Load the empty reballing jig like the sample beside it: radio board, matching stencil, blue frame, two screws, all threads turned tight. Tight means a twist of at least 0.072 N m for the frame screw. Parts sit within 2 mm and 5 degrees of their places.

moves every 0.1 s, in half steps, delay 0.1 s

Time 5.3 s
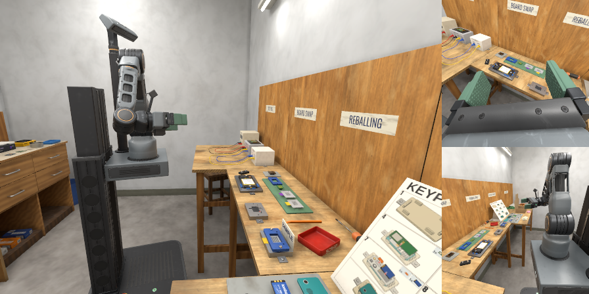C512 R462521451585507552551470419094e405459485

hold
B500500498
B500500492
B500500484
B501500474
B501500466
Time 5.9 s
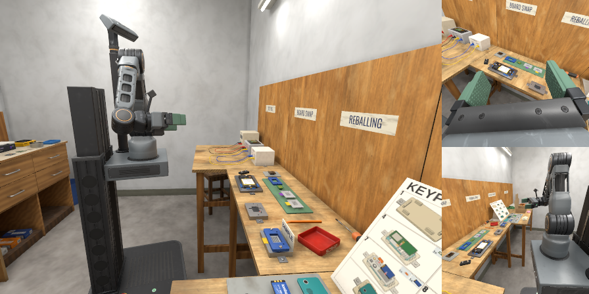C512 R460521448587507549549470418094e404459484

B501500459
R498500499 B501500452
B501500445
B501500438
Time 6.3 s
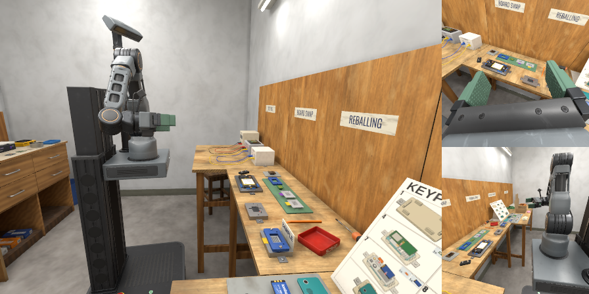C512 R452521439592507538538470413094e401459482

B501500433
B501500429
B502500424
R498500499 B502500420
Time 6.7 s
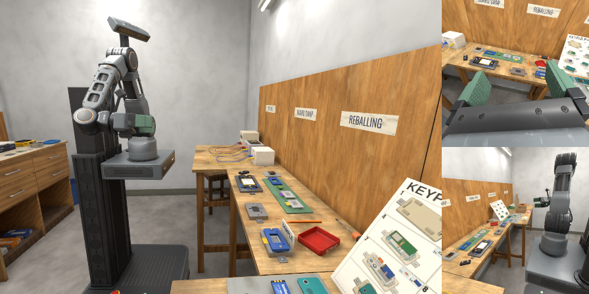C512 R437521427598507519520470407094e395459479

B502500416
B501500414
B502500413
B502500413
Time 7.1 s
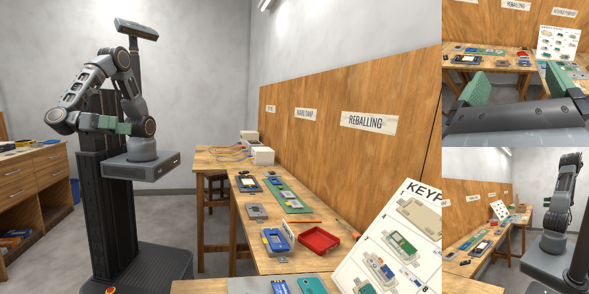C512 R416521417600507495497470405094e387459477

B502500413
B501500414
B502500416
B502500420
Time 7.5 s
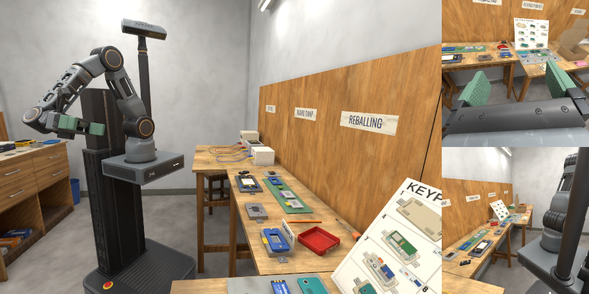C512 R392521412595507471474470408094e379459478

B502500423
B501500426
B501500431
B501500438
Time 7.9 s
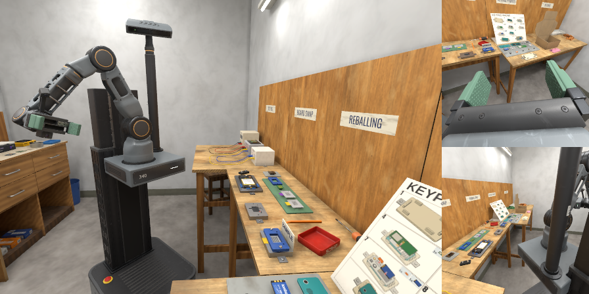C512 R371521413586507450454470416094e373459479

B501500444
B501500450
B501500457
R503500500 B501500465
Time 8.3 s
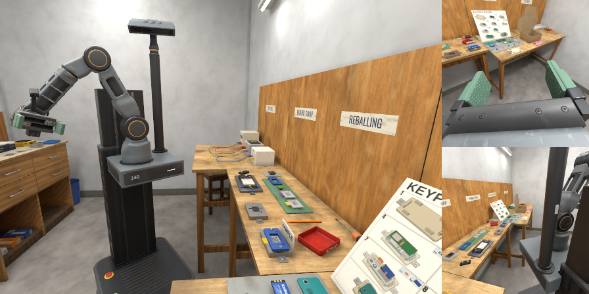C512 R356521416577507437441470425094e369459481

B501500473
B501500482
B500500490
R501500498 B502500498
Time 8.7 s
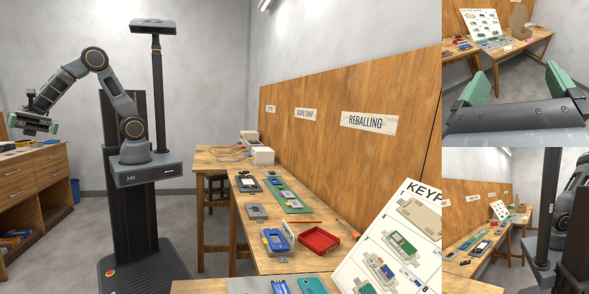C512 R349521418573507432436470429094e367459482

B509500504
B519500510
B531500516
B541501521
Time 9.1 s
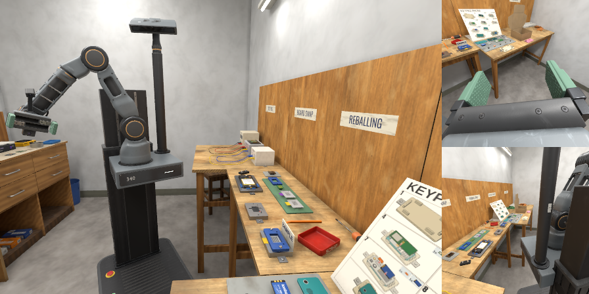C512 R353521414574507433437470428094e372459476

B550501524
B557501527
B563502528
B567502532
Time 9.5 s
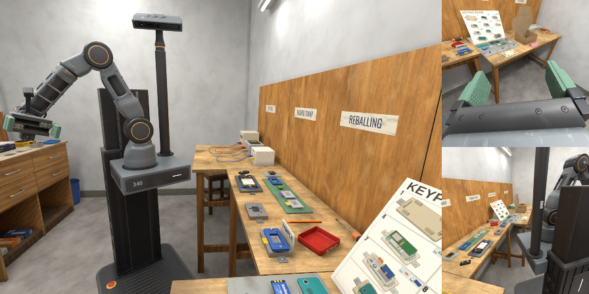C512 R373521394578507438442470424094e388459456

B568502532
B570502532
R503500500 B568502533
B565502530
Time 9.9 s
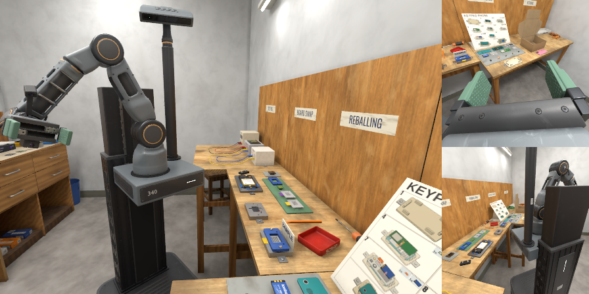C512 R401521369584507446450470419094e410459433

B560502528
B552501524
B544501520
B533501515
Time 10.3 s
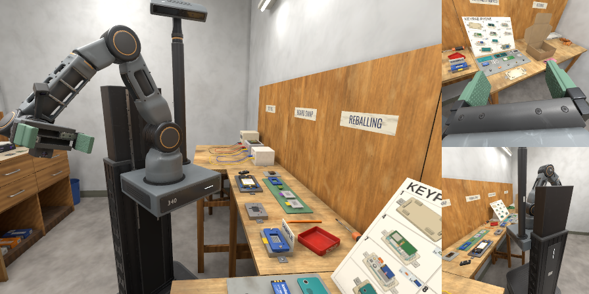C512 R426521351588507453457470415094e428459416

R496498502 B523501511
B512500504
hold
hold
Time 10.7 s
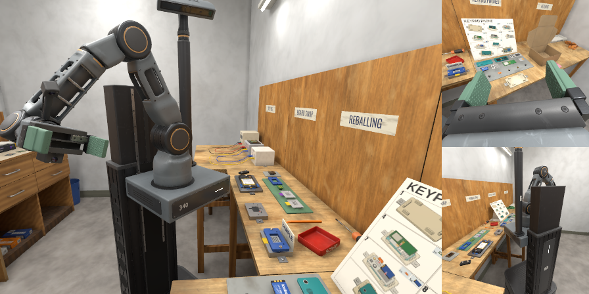C512 R434521345589507455459470414094e433459412

hold
hold
R503500500 B500500500
R512504497502496501500
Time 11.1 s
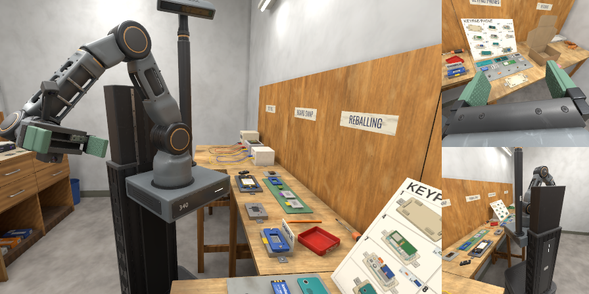C512 R434521345589507455459470414094e433459412

R530508489503492502500
R557516479505484506500
R582522475509476509500
R606528473510470510500
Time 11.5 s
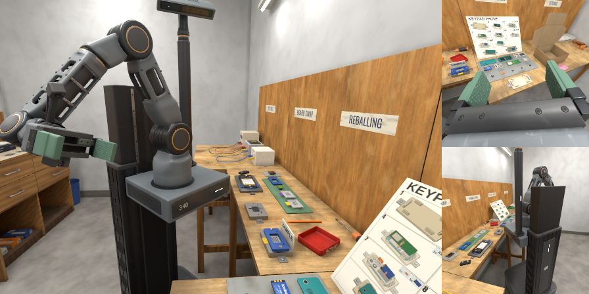C512 R445524342593512466470472409094e436459408

R619532475510468510500
R627534481510466510500
R629534489509466511500
R627534498509466511500
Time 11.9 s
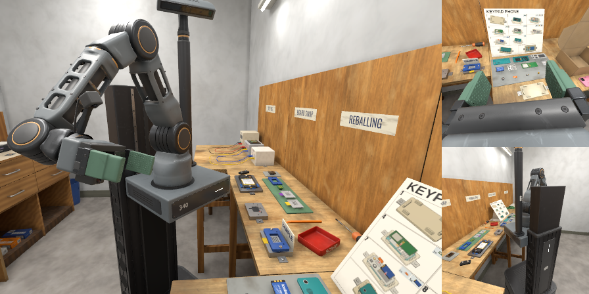C512 R471531338597521490495478403094e443461400

R627534505507468510500
R627534515506468512500
R626532524505468511500
R626534534505468511500
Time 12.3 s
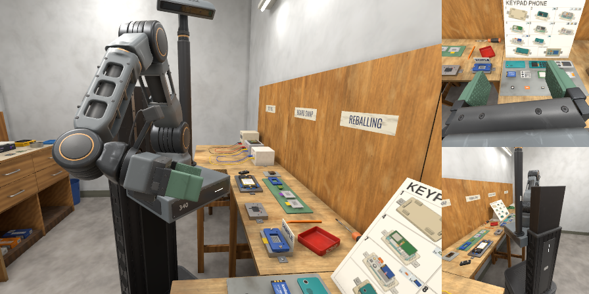C512 R497538341595528514520483403094e453464394

R623534542503468512500
R618532548501470513500
R615532556502470511500
R614532565502470511500
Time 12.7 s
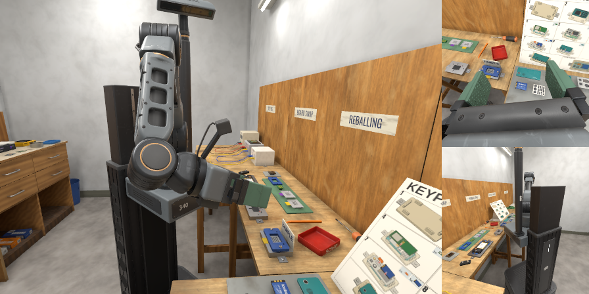C512 R522545351586536536542487410094e465466391

R609532568500470510500
R603532576497470510500
R600532584497470510500
R594532592497472510500
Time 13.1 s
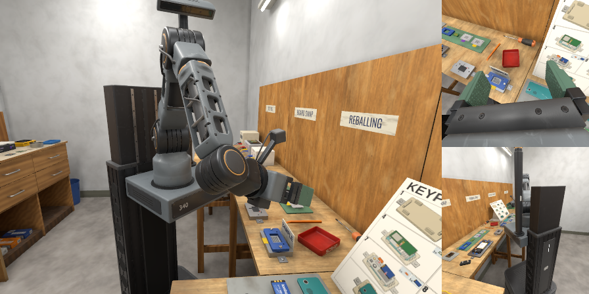C512 R544551366574542553562490422094e478469392

R587530595499472509500
R581530600497472508500
R576532604496472509500
R568532611496472509500
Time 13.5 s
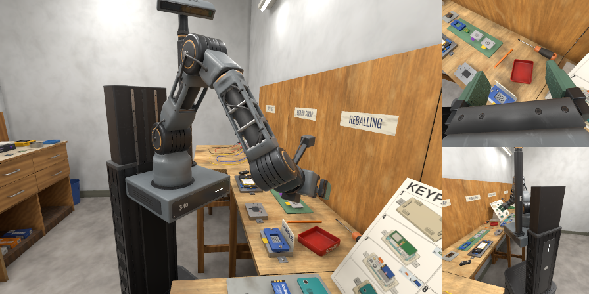C512 R561558387558548565577494436094e491472397

R561530613495474506500
R556530617495474506500
R551530621495474506500
R544530623495474506500
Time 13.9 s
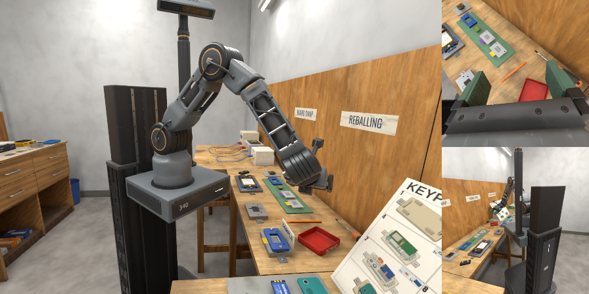C512 R573564411542553573588496453094e502475405

R535530626494474505500
R525528626494474505500
R521528626492474504500
R514528628492474504500
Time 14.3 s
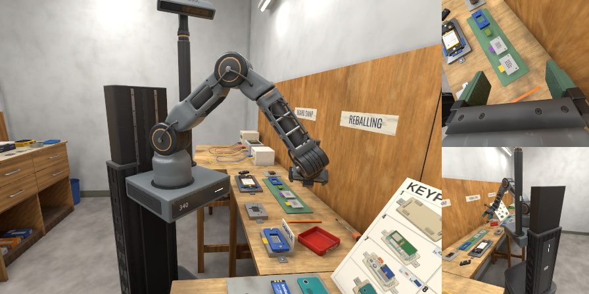C512 R579571438525558577596498470094e511479416

R507528628493476503500
R499528632493476503500
R494528629493476503500
R488528627493476503500
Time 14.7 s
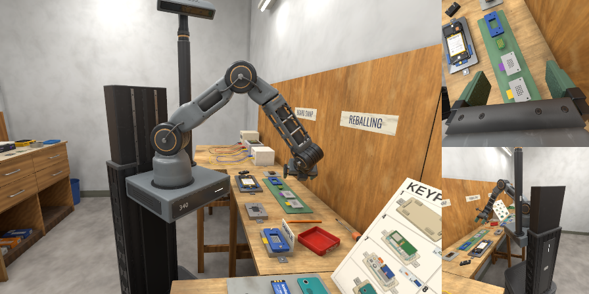C512 R579577465510563577599499488094e517482430

R484526624496476502500
R481524615496478502500
R480520599494480501500
R484514570497486500500
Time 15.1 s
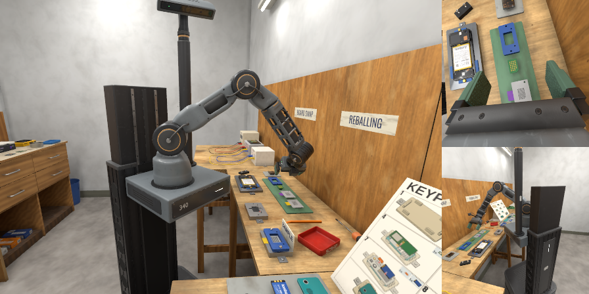C512 R575582489496566575600500505094e519487443

R490508545498492499500
R496504519500496500500
hold
hold
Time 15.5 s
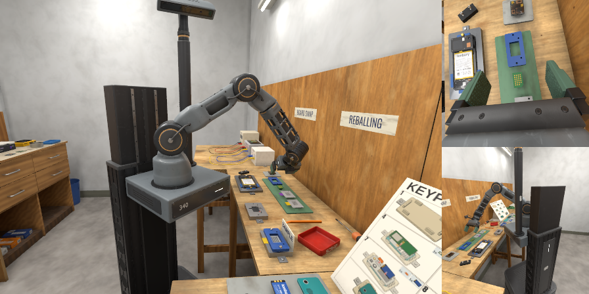C512 R574583495493567574600500509094e520488446

hold
hold
R500510500500500500460
R498522503500500500460
R495542506500500500460
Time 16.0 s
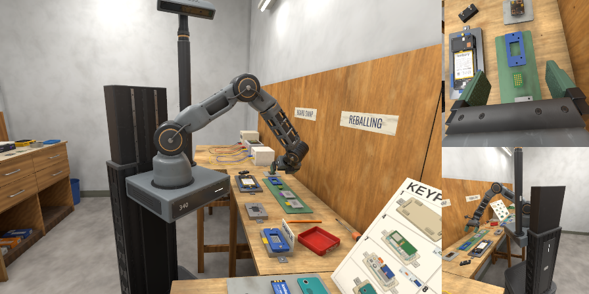C512 R574585495493567574600500509093e520489447

R494556508500500500460
R494564508500502500463
R495562506
R498548503
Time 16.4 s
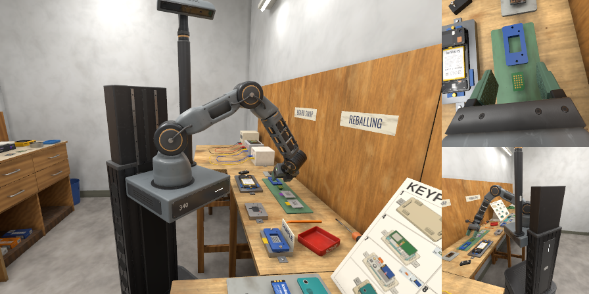C512 R572596497494567574600500508057e524497449

R499530502
R500512500
R500502500
hold
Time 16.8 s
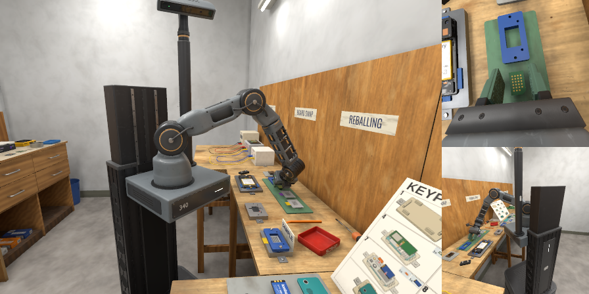C512 R572602497494567574600500508043e526500449

hold
R500500500500500500497
R500500500500500500496
hold
R500500500500500500497
hold
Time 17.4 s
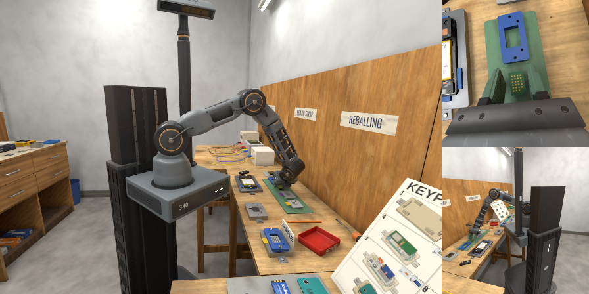C512 R572602497494567574600500508036e526500449

R498500499500500500497
hold
R500500500500500500497
hold
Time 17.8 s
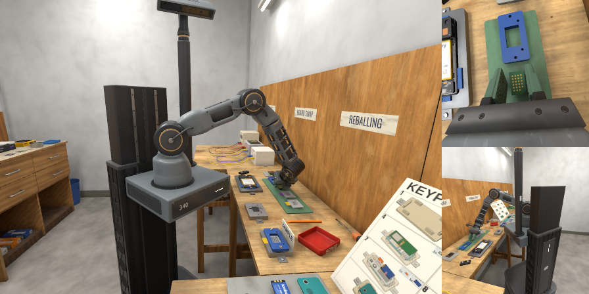C512 R572602497494567574600500508030e526500449

R500500500500500500497
hold
R500500500500500500497
hold
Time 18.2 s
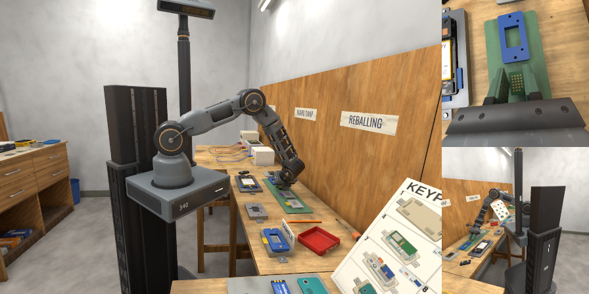C512 R572602497494567574600500508026e526500449

hold
R500492500
R498482499
R493468490
R481456472
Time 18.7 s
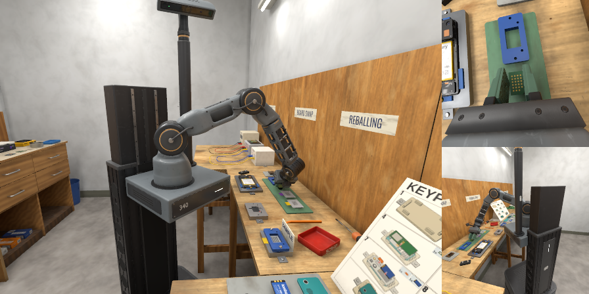C512 R572599497494567574600500508026e524497448

R463456446
R446464421
R435478406
R430486398
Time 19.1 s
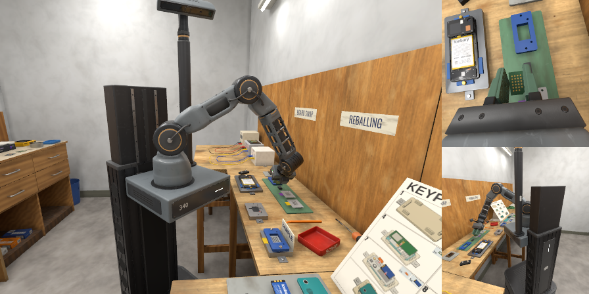C512 R564591484494567574600500508026e519486440

R429494397
R428502399
R429510400499498502500
R429516400
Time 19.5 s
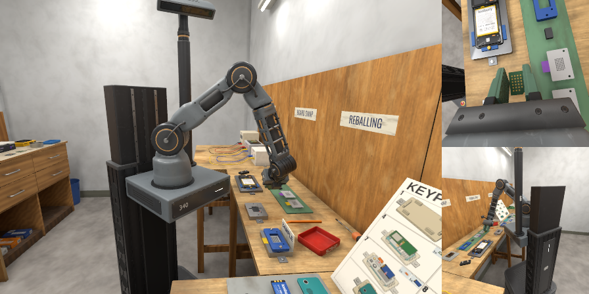C512 R549590463494566575600500508026e514480427

R435518406
R440520415
R455518436
R469514458
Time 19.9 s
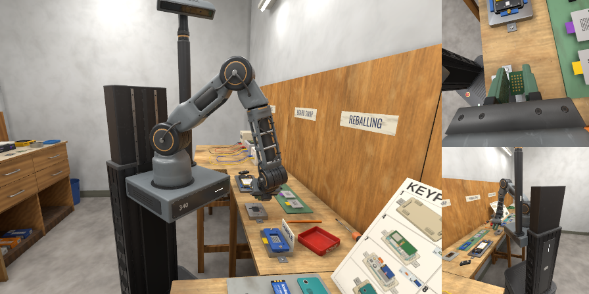C512 R536593445494566575600500508026e512480415

R485508477
R494502491
hold
R500500500
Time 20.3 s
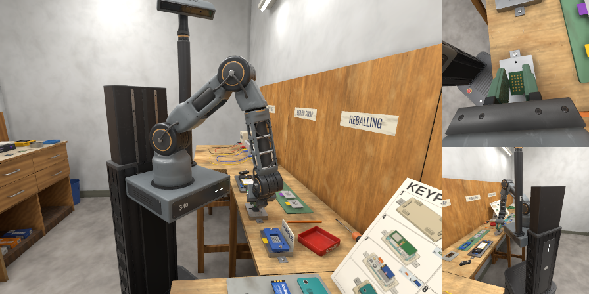C512 R533594441493566574600500508026e511480413

hold
R500504500
R500512500
R499518502498498499500
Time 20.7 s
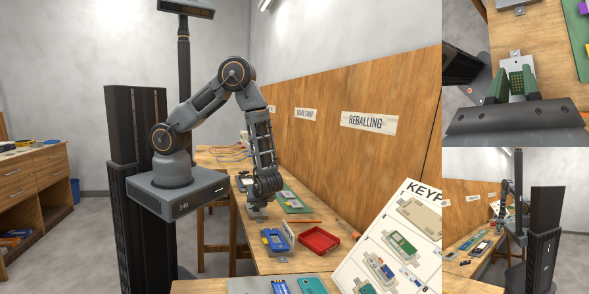C512 R533595441493567574600500509026e512481413

R500520503
R500514503
hold
R500502500
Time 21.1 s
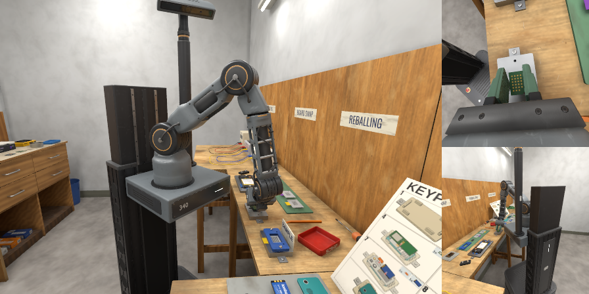C512 R533598441493567574600500509026e514483412

hold
hold
R500504500500502500500
R500508500
R500510500
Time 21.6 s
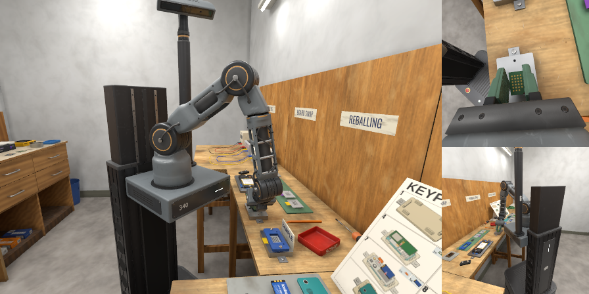C512 R533599441494567574600500509026e514484412

R500508500
hold
R500502500
hold
hold
R500502500500500500506
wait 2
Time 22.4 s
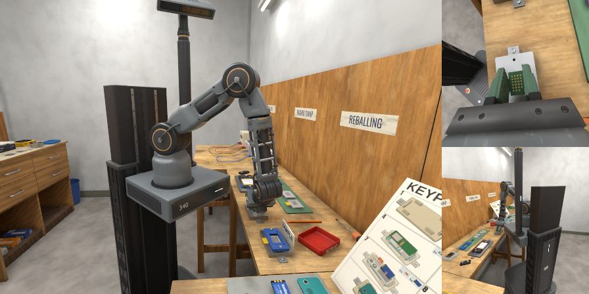C512 R533600441494567574600500508026e515485412

hold
hold
hold
R497496500
R497484500
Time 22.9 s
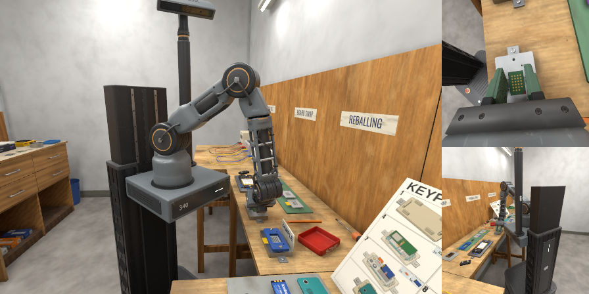C512 R533600441494567574600500508031e515485412

R500472500
R500468500
R500476500
hold
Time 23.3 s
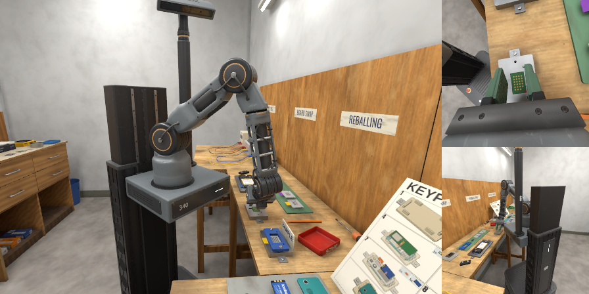C512 R533595441494567574600500508032e511480413

hold
R500500500
hold
R506498502500500500540
R514494505500500500540
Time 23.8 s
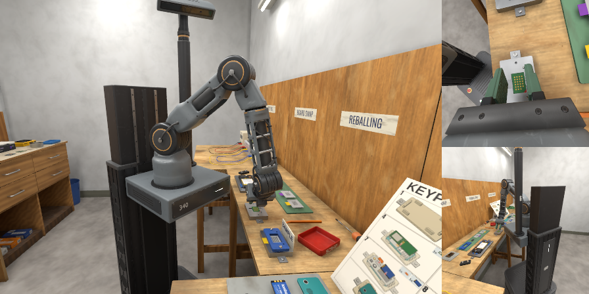C512 R533594441494567574600500509032e511480413

R532490511500500500540
R552484517500500500540
R574484524502500501540
R592484529503500500534
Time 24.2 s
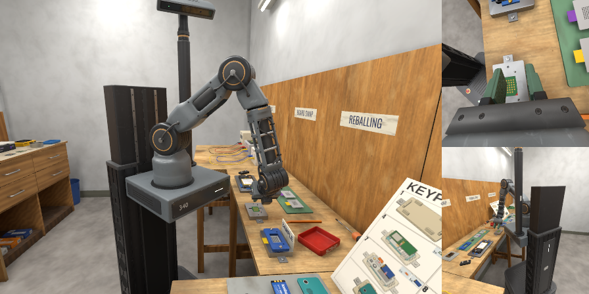C512 R541592444493567574600500509044e513481417

R603490532
R606500534
R598510531
R586514527
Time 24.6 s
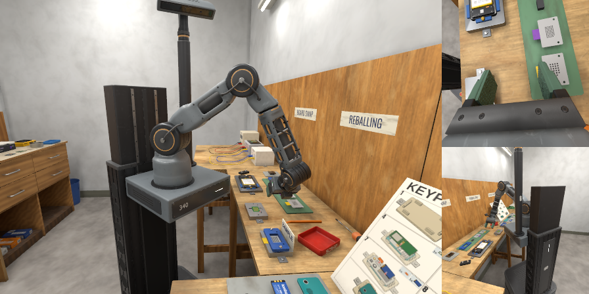C512 R562591451493566574600500509074e520488422

R564514521
R542510513
R523508506
R509504501
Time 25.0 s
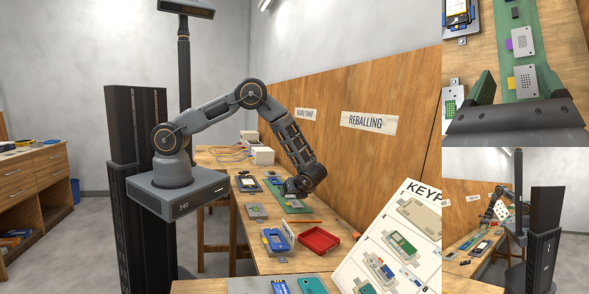C512 R574594455493567574600500509074e524495425

hold
hold
R498506499
R498514499
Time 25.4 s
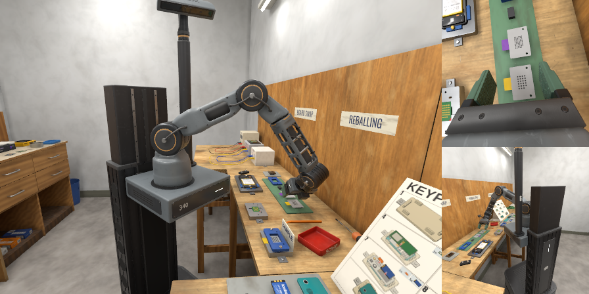C512 R575594455494566574600500509074e524495425

R497528500
R499536502503500500500
R499530502
R500520500
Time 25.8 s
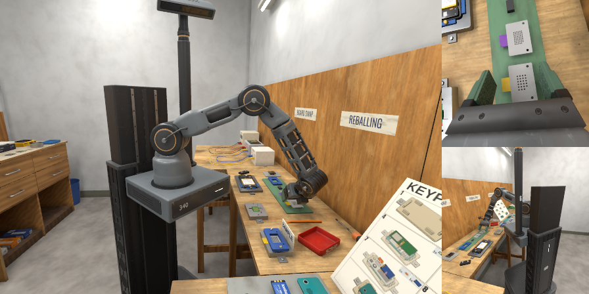C512 R574601455493565575600500509074e527500424

R500510500
hold
hold
hold
R498500499498498499497
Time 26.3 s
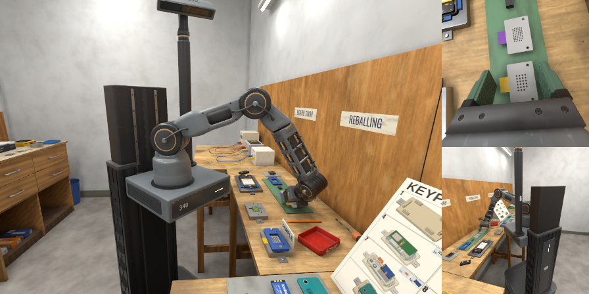C512 R574602455494566575600500509074e527501424

R500500500500498500496
R500498500500500500500
R500500500500500500497
hold
